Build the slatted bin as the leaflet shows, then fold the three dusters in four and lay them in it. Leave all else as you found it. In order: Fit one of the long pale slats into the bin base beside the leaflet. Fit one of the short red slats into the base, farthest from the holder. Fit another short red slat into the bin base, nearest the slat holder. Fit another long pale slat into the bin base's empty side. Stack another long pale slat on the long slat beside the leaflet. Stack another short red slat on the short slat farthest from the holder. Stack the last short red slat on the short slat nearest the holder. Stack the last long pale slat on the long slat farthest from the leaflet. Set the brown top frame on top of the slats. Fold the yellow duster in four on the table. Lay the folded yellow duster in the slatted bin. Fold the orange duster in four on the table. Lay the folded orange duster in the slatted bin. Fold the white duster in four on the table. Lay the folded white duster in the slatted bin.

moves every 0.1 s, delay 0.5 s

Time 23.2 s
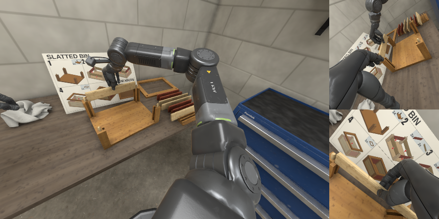C541 R440581381502600501427500568003t515535624i519554625m505553622r488551622l472553609e536531351 L393567300520594529446535423096t515512623i521394624m504394625r487393622l472396602e391568207 E446536

R501504499e499494498
R501503498
R501503499
R501503499
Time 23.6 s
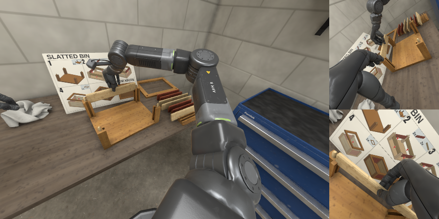C541 R440584381502600501427500568003t515535624i519554625m505553622r488551622l472553609e536532351 L393567300520594529446535423096t515512623i521394624m504394625r487393622l472396602e391568207 E446536

hold
hold
hold
R501500499
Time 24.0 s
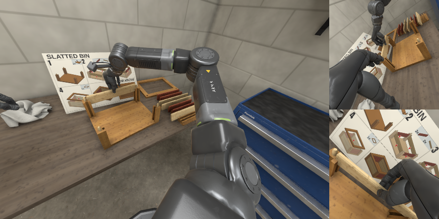C541 R440585381502600501427500568003t515535624i519554625m505553622r488551622l472553609e536530351 L393567300520594529446535423096t515512623i521394624m504394625r487393622l472396602e391568207 E446536

R501502499
R501504499
R501505499
R501506499
R501506499
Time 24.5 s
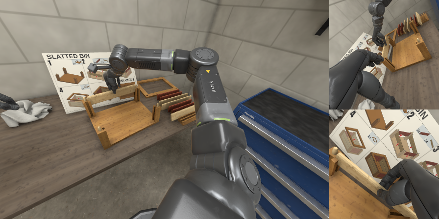C541 R440586381502600501427500568003t515535624i519554625m505553622r488551622l472553609e536531351 L393567300520594529446535423096t515512623i521394624m504394625r487393622l472396602e391568207 E446536

R501505499
R501505499
R501506499
R501506499
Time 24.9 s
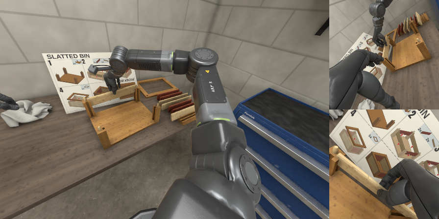C541 R440588381502600502427500568003t515535624i519554625m505552622r488551621l472553609e536531351 L393567300520594529446535423096t515512623i521394624m504394625r487393622l472396602e391568207 E446536

R501506499
R501505499
R501505499e497497499
R501505499e496496499
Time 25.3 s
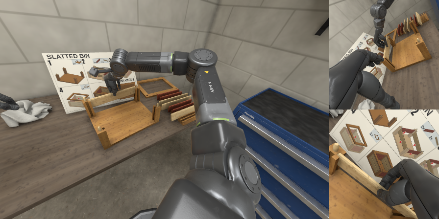C541 R440591381502600501427500568003t515535624i519554625m505552622r488551621l472553609e535532351 L393567300520594529446535423096t515512623i521394624m504394625r487393622l472396602e391568207 E446536

R501504499e496496499
R501504498
R500505498
R501505498
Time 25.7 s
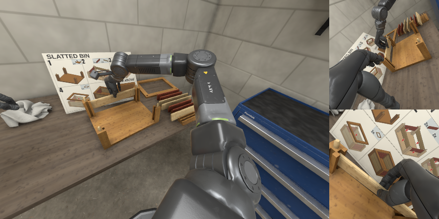C541 R440593381502600501427500568003t515535624i519554625m505552622r488551622l472553609e535532351 L393567300520594529446535423096t515512623i521394624m504394625r487393622l472396602e391568207 E446536

R501505498
R501504498
R500505498
R500504498
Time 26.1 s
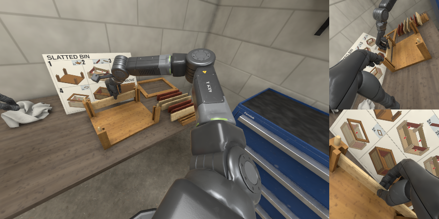C541 R440596381502600501427500568003t515536624i519554625m505553622r488551622l472553609e534532351 L393567301520594529446535423096t515512623i521394624m504394625r487393622l472396602e391568207 E446536

R500505498
R501505498
R501505498
R501504499
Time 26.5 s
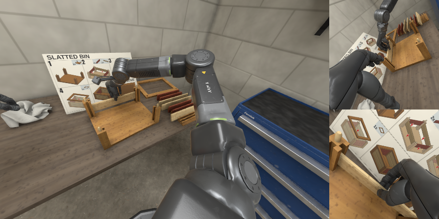C541 R440599381502600501427500568003t515536624i519554625m505553622r488551622l472553609e534532351 L393567301520594529446535423096t515512623i521394624m504394625r487393622l472396602e391568207 E446536

R500505498e495497499
R500505498e494494498
R500504498e495494498
R501504499e497501500
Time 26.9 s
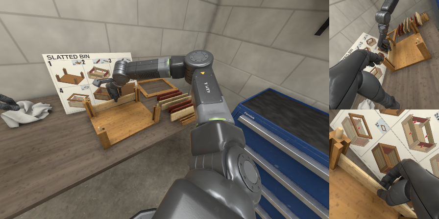C541 R440601381502600501427500568003t515536624i519554625m505553622r488551622l472553609e534533351 L393567301520594529446535423096t515512623i521394624m504394625r487393622l472396602e391568207 E446536

R501504499e497501500
R501505499e498504501
R501503498e497503501
Re497503501
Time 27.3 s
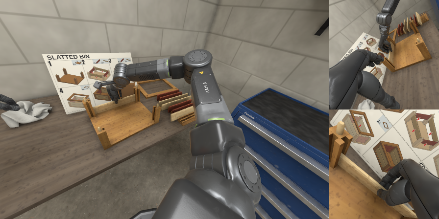C541 R440604381502600501427500568003t515536624i519554625m505553622r488551622l472553609e532532351 L393567300520594529446535423096t515512623i521394624m504394625r487393622l472396602e391568207 E446536

R500499499
Rt500532485i501478489r501497499
hold
hold
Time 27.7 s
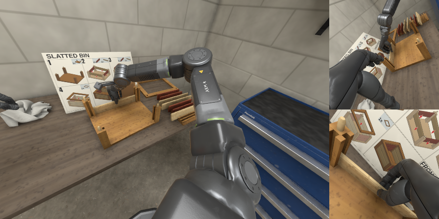C541 R440605381501600501427500568002t515535624i519554625m505552622r488551622l472553609e532532351 L393566300520594529446535423096t515512623i521394624m504394625r487393622l472396602e391568207 E446536

hold
hold
R501499498t499518493i500487494m500495497r500499500
Rt500502500i500499500m500499500r500499500
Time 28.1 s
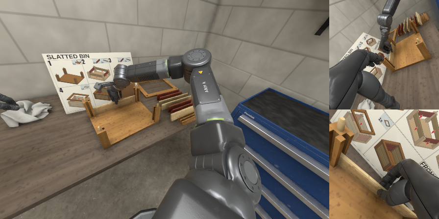C541 R440605381502600501427500568003t515535624i519554625m505552622r488551622l472553609e532532351 L393567301520594529446535423096t515512623i521394624m504394625r487393622l472396602e391568207 E446536

Rt500499500i500501500m500501500r500501500l500501500
Rt500499500i501501500m500501500r500502500l500502500
Rt500499500i500502500m500502500r500503500l500503500
Rt500498500i500502500m500502500r500503500l500504500
Rt500494500i500507500m500508501r500507499l500507500
Rt499496500i501509500m499509502r500507499l500510500
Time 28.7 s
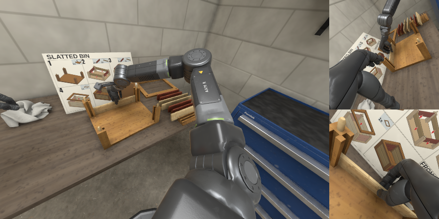C541 R440605381502600501427500568005t516534625i519555625m505553623r488551622l472553609e532532351 L393567301520594529446535423096t515512623i521394624m504394625r487393622l472396602e391568207 E446536

Ri501506500m499506502r499508500l500509500
Ri502502500r499506500
R500495499
R500488499
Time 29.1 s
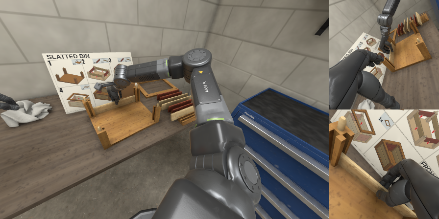C541 R440605381502600501427500568010t516532625i519558625m505556623r488555622l472557609e532532351 L393567300520594529446535423096t515512623i521394624m504394625r487393622l472396602e391568207 E446536

R501478499t500501500m500501500
R503468499500501500500
R507460501500503500500
R514454503500507501500
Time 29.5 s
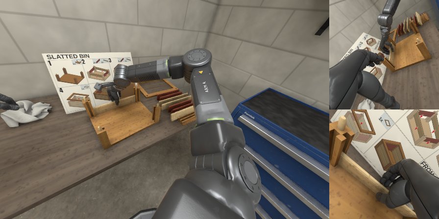C541 R440605381502600501427500568020t515529625i521565625m504564625r488564622l472567609e532532351 L393567300520594529446535423096t515512623i521394624m504394625r487393622l472396602e391568207 E446536

R518455504499509501500
R516463503499508501500
R511475501499505500500
R505487500
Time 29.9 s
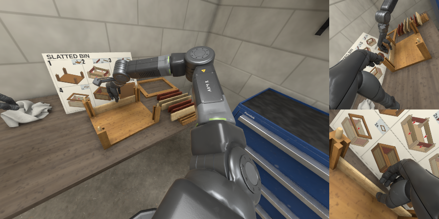C541 R441596381502600501428500569020t515529625i521564625m504564625r488565621l472567609e535528350 L393567300520594529446535423096t515512623i521394624m504394625r487393622l472396602e391568207 E446536

R501495499500501500500
R500499499
hold
hold
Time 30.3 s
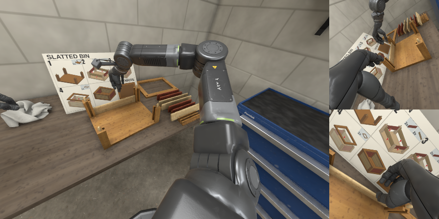C541 R447580383500600500435500576020t515529625i521564625m504565625r488565621l472567609e541524348 L393567300520594529446535423096t515512623i521394624m504394625r487393622l472396602e391568207 E446536

hold
Rt500499500i500501501
Rt500491501i500511502m500505501r500496498l501499500
Rt500477502i501522503m500519503r501483486l503489495
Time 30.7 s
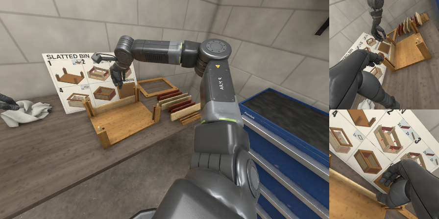C541 R448579383500600500436500577020t515529625i521564625m504565625r488565621l472567609e541524348 L393567301520594529446535423096t515512623i521394624m504394625r487393622l472396602e391568207 E446536

Rt500466500i502533500m501528503r502474466l507474479
Rt501469498i502530497m502530500r502481455l506475464
Rt500480496m502524497r501494465l503485460
Rr500502483l501496475
Rt500496499r500500495l500501487
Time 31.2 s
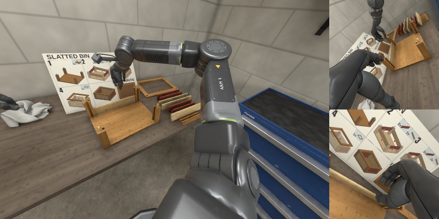C541 R448579383500600500436500577030t515525625i521571627m504568626r488562620l473566609e541524348 L393567300520594529446535423096t515512623i521394624m504394625r487393622l472396602e391568207 E446536

Rr500500498l500501496
Rr500500498l500501497
R503498501t500510501i500491501m500495500r500501497
R511498505t500512501i500486501m500489500
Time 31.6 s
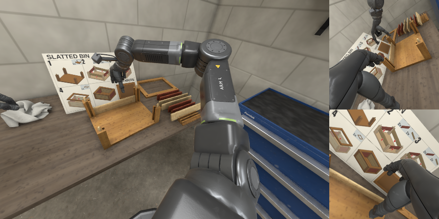C541 R448579383500600500436500577096t515489623i523605624m506604626r490540571l479538565e541524348 L393567300520594529446535423096t515512623i521394624m504394625r487393622l472396602e391568207 E446536

R521498511500501500500t500512501i500486501m500488500r500500498
R532499516500502500500t500511500i500488500m500488500
R538499520500502500500t500513500i500488500m500488500
R541499522500502500500t500512500i500489500m500488500e530518500
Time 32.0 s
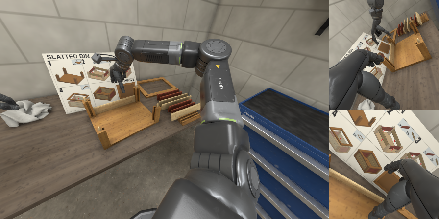C541 R448579383500600500436500577096t515490624i523603625m506605625r490540568l479539560e541524348 L393567300520594529446535423096t515512623i521394624m504394625r487393622l472396602e391568207 E446536

R540498522501502500500t500512500i500488500m500488500e529520499
R540498522501502500500t500511500i500488500m500488500
R539498522500502500500t500510500i500488500m500488500
R540498523500503500500t500509500i500489500m500488500
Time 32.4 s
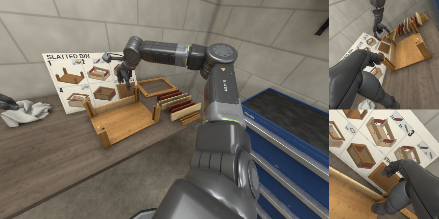C541 R459579389500600500438500578065t515506624i523585626m506589625r490540566l479539560e550527348 L393567300520594529446535423096t515512623i521394624m504394625r487393622l472396602e391568207 E446536

R540499522t500510500i500494500m500489500
R541498522501502499500t500508500i500496500m500495500
R540498522500502499500t500504500m500496500
R540499521500502499500t500501499i500498499m500498499
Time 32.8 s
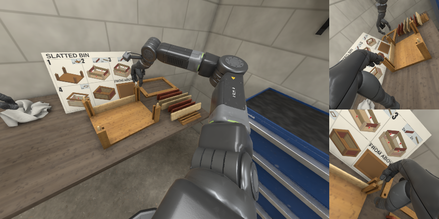C541 R475578398499600500440500580036t515520624i523570626m506573625r490540566l479539560e562535347 L393566300520594529446535423096t515512623i521394624m504394625r487393622l472396602e391568207 E446536

R539502521500502500500t501508497i500495498m500494498r500500498l500500498
R538508521501502500500t500501500i501500500m500499500r501500500l501500500
R536515520i500502501m500501501r500500501
R533523518500501500500r500500501l500500501
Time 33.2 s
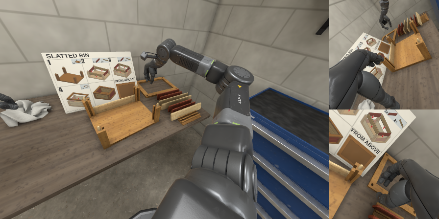C541 R491578408500600500442500582019t515530625i523563626m506564626r490540566l479539560e570542345 L393566300520594529446535423096t515512623i521394624m504394625r487393622l472396602e391568207 E446536

R530528516
R527532515
R524529513
R519524510
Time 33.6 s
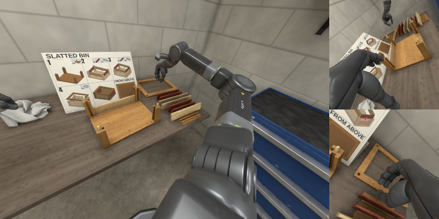C541 R505582416500600501444499583014t515532624i524561625m506561625r490540566l479539559e575549343 L393566300520594529446535423096t515512623i521394624m504394625r487393622l472396602e391568207 E446536

R512515506
R506506502
R502500499
hold
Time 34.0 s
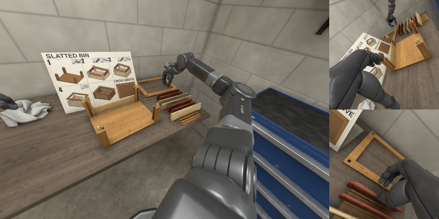C541 R517594423500600500445500583016t515531624i523562626m506562625r490540566l478539560e578554341 L393566300520594529446535423096t515512623i521394624m504394625r487393622l472396602e391568207 E446536

hold
hold
R500500498
R500503498
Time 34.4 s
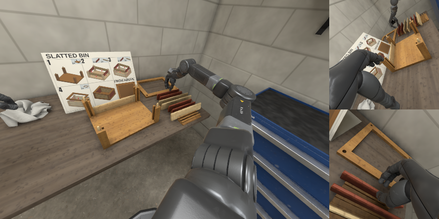C541 R520598425500600500445500583016t515531624i523562626m506562625r490540566l478539560e579556341 L393566300520594529446535423096t515512623i521394624m504394625r487393622l472396602e391568207 E446536

R500505498
R500505498
R500504498
R501504498
R501505498
R501505498
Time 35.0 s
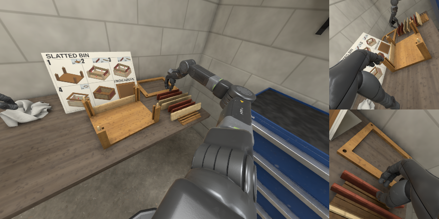C541 R520600425500600500445500583016t515531624i523562626m506562625r490540566l478539560e579556341 L393566300520594529446535423096t515512623i521394624m504394625r487393622l472396602e391568207 E446536

R500505498
R500504498
R500505498
R500504499
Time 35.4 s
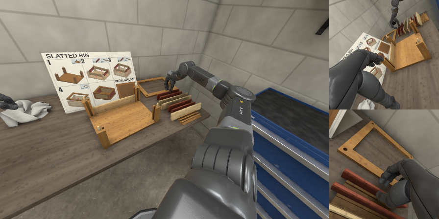C541 R520602424500600500445500583016t515531624i523562626m506562625r490540566l478539560e579557341 L393566300520594529446535423096t515512623i521394624m504394625r487393622l472396602e391568207 E446536

R500505499
R501504498
hold
R500499498
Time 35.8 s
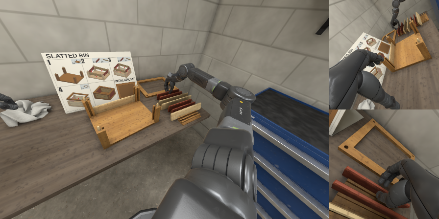C541 R520605424500600500445500583016t515531624i523562626m506562625r490540566l478539560e579557341 L393566300520594529446535423096t515512623i521394624m504394625r487393622l472396602e391568207 E446536

hold
hold
Rt500501500i500499500m500499500
Rt500505500i500494500m500495500
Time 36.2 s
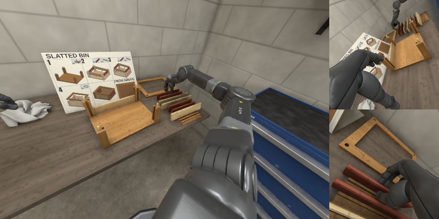C541 R520607424500600500445500583016t515531624i523562626m506562625r490540566l478539560e579557341 L393566300520594529446535423096t515512623i521394624m504394625r487393622l472396602e391568207 E446536

hold
Rt500505500i500494500m500494500
Rt500505500i500494500m500494500
Rt500499500i500499500m500497500
Rt501515495i499493497m499494496r500500498l501500499
R501499499500500499500t503529488i497487494m499489493r500500497l501500497
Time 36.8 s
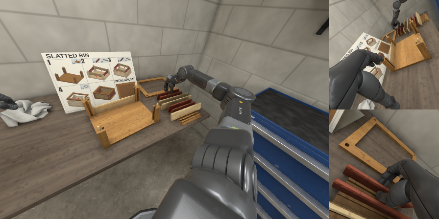C541 R520607424500600500445500583011t515533624i524559626m506559626r490540566l478539560e579557341 L393566300520594529446535423096t515512623i521394624m504394625r487393622l472396602e391568207 E446536

Rt505537481i496483492m499485490r500500497
Rt505535482i496483492r500500497l501500497
R500498498t505535482i497481492m500483491r500500497
Ri498481491m503483491r500500497l501500498
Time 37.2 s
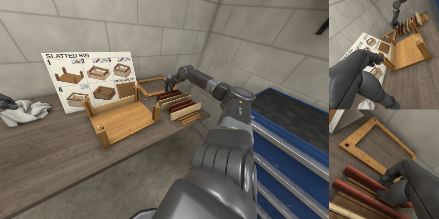C541 R520607424500600500445500583007t515534625i524555626m507555626r490540566l478539560e579557341 L393566300520594529446535423096t515512623i521394624m504394625r487393622l472396602e391568207 E446536

Rr500500497l500500498
hold
Ri503480491r500501497l500500498
hold
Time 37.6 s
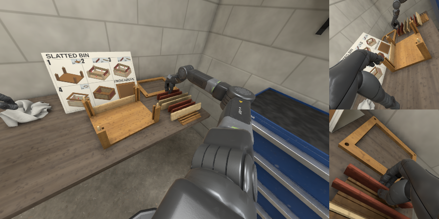C541 R520607424501600500445500583003t514537624i522555626m502555625r490540562l479539556e579557341 L393566300520594529446535423096t515512623i521394624m504394625r487393622l472396602e391568207 E446536

hold
R500498497t503534482i498482491r499501499l500501499
hold
hold
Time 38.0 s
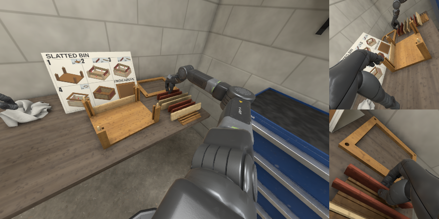C541 R520607424501600500444500583003t514537624i517555625m505555625r490540559l479539554e579557341 L393566300520594529446535423096t515512623i521394624m504394625r487393622l472396602e391568207 E446536

R501497499i492484493r500501499l500501499
R501494498
R501490498
R500484498t504535482i495482492r500502499l500501500
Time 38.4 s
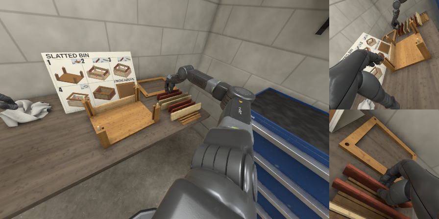C541 R520607424501600500445500583003t516537624i527554625m505555625r490541557l479540552e579557341 L393566300520594529446535423096t515512623i521394624m504394625r487393622l472396602e391568207 E446536

R500477498
R500467499
R500461499
R501465498
